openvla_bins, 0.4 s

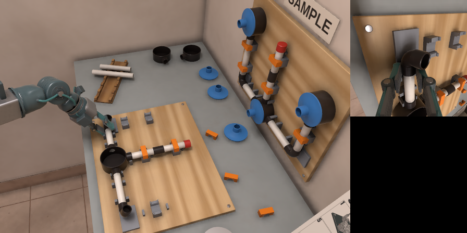R -230 39 1025, 48 49 73, 83 -53 -19, 24. Base. Camera 1662, 1 -69 -72

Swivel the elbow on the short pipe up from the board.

128 128 128 128 128 129 98 128 128 128
